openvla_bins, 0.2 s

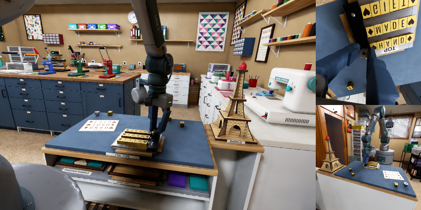R -14 91 638, -8 94 33, -77 -27 58, 22. Base. Camera 340, 3 -95 -30

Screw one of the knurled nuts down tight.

131 127 130 126 209 153 0 128 128 128
